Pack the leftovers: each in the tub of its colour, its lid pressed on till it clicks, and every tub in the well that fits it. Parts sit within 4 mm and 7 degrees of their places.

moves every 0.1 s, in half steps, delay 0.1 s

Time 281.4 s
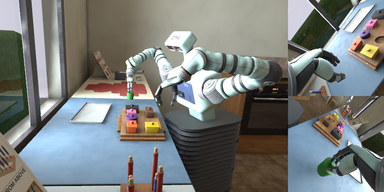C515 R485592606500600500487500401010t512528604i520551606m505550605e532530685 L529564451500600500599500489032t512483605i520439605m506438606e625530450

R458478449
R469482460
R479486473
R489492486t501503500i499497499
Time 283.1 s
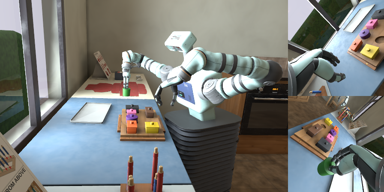C515 R483580578500600501490501400010t512527605i520551606m505550605e498546672 L529564451500600500599500489032t512483605i520439605m506438606e625530450

R562498384499492499500
R561498383500492500500
R559500384499492501500
R559500384497492500500
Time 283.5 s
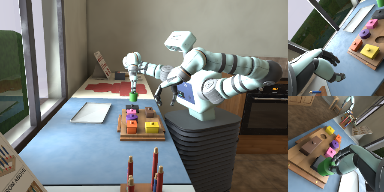C515 R495580552500600501496501400010t512528605i520551606m505550605e480551645 L529565451500600500599500489032t512483605i520439605m506438606e625530450

R558500385497492500500
R558500388497492500500
R555500391497492500500
R549506400497494500500
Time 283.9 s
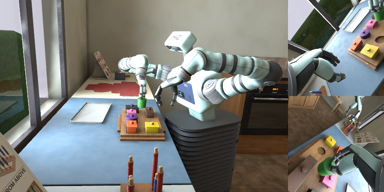C515 R508580526500600501503501400010t512528605i520551606m505550605e476550614 L529565451500600500599500489032t512483605i520439605m506438606e625530450

R540522424497496500500
R527536448499496499500
R514542472
R504538490
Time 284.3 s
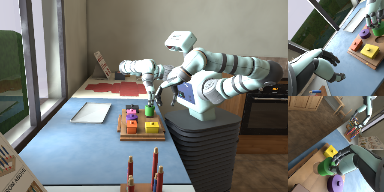C515 R517585507500600501507501400010t512528605i520551606m505550605e479552595 L530565451500600500599500489032t512483605i520439605m506438606e625530450

R500522500
hold
hold
hold
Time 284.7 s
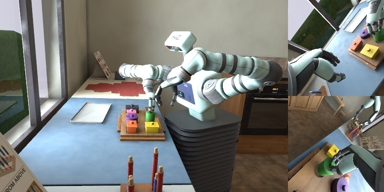C515 R518591506500600500507500400010t512527605i520551606m505550605e480556593 L529565451500600500599500489032t512483605i520439605m506438606e625530451

hold
hold
R500496506
hold
hold
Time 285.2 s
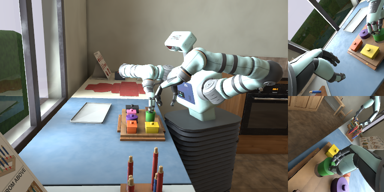C515 R517591506500600500507500400010t512527605i520551606m505550605e479556594 L529565451500600500599500489032t512483605i520439605m506438606e625530450

hold
R501502499508500500500
R503508494518500499500
R504508496517500500500
R503508497510500501500
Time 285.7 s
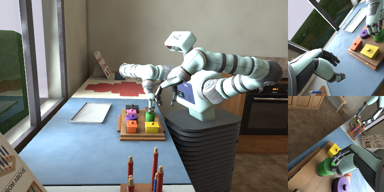C515 R518592506501600507507507400010t512527605i520551606m505550605e481554591 L529565451500600500599500489032t512483605i520439605m506438606e625530450

R501508501
R500508503
R501504499500500500500
R503500494499500499500
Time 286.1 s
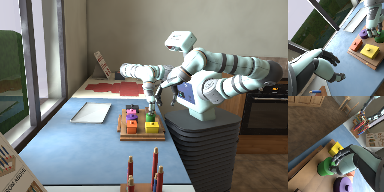C515 R518595505500599512507512401010t512527605i520551606m505550605e481554589 L529565451500600500599500489032t512483605i520439605m506438606e625530450

R501502501487500499500
R500506514479500499500
R499510518484500499500
R500512511
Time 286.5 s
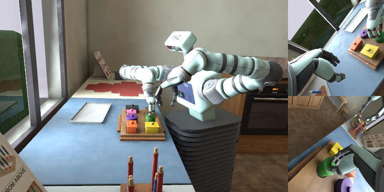C515 R518596505501600503507503400010t513528605i520551606m505550605e480558592 L530565451500600500599500489032t512483605i520439605m506438606e625530450

R501506504
hold
hold
hold
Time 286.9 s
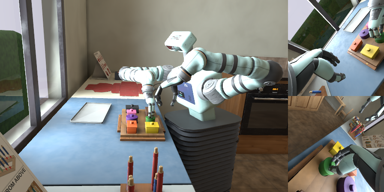C515 R518598506502600501507501400010t513527605i520551606m505550605e479560593 L529565451500600500599500489032t512483605i520439605m506438606e625530451

hold
Ri500498499
Rt500501500i500499500
Rt500499500i500501500m500501500
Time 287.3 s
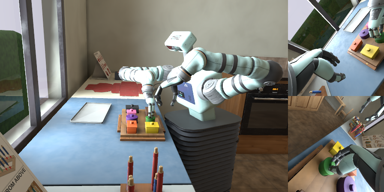C515 R518598506502600501507501400010t513528605i520551605m505550605e479560593 L529565451500600500599500489032t512483605i520439605m506438606e625530450

Ri500501500
Rt500498500i500502500m500503500
Rt500497500i500503500m500503500
Rt500495500i500506500m500506500
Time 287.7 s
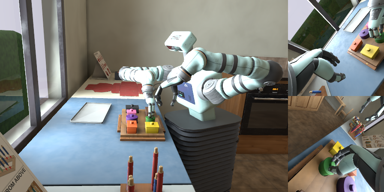C515 R518598506502600501507501400013t512526605i520552606m505551605e479560593 L529565451500600500599500489032t512483605i520439605m506438606e625530450

Rt500495500
hold
hold
hold
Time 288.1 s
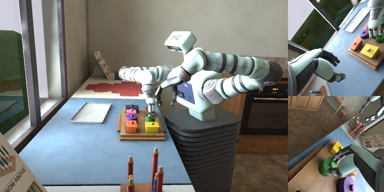C515 R518598506502600501507501400024t512521605i520558606m505557605e479560593 L529565451500600500599500489032t512483605i520439605m506438606e625530450

Rt501500500
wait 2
R500480506t500496500i500504500m500505501 Lt500504500i500496500m500496500
R496462513t500491500i500509500m500510501 Lt500510500i500490500m500490500
R487456530t500485500i500514500m500515500 Lt500515500i500485500m500485500
R476456547499500501500t500483500i500517500m500517500 Lt500518500i499483500m499483500
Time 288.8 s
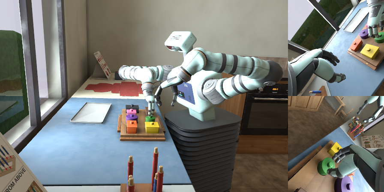C515 R517594507501600501507501400032t513517605i520562606m505562606e479558594 L529565451500600500599500489039t512486605i520435605m506434606e625530450

R466452565t500481500i500517500m500518500 Lt501517499i499485500m499482499
R459448578499500501500t500482498i500517498m500518499 Lt500514498i499489499m500486499
R456446583m500512499 Lt500508498i500494499
R456446583 Li500496499m500497500
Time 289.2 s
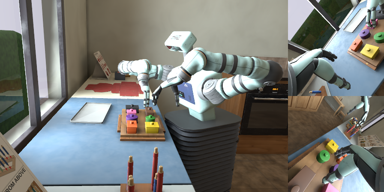C515 R510584520500600500507500400075t513496605i520583606m505583606e476552609 L529565451500600500599500489080t513507604i520415605m505413605e625530450

R462452575501500501500
R469460562i500501500
R477470545
R483480531
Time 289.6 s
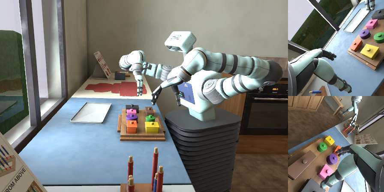C515 R501574536499600499507499400081t513490603i520589604m505589605e476547627 L529564451500600500599500489081t512510603i520411604m505410605e625529451

R492488517
R499494507
hold
hold
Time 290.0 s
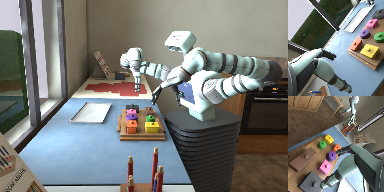C515 R499572540500600500507500400081t513490603i520589604m505589605e477546632 L529565451500600500599500489081t512510603i520411604m505410605e625530450

hold
hold
L503496503
hold
L501496504
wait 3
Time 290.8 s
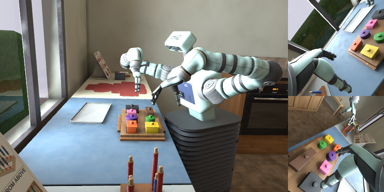C515 R499572540499600500507500400081t513490603i520589604m505589605e477546632 L529564451500600500599500489081t512510603i520411604m505410605e625530450

hold
hold
hold
hold
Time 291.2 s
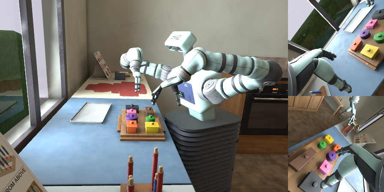C515 R499572540499600500507500400081t513490603i520589604m505589605e477546632 L529564451500600500599500489081t512510603i520411604m505410605e625530450

hold
hold
hold
hold
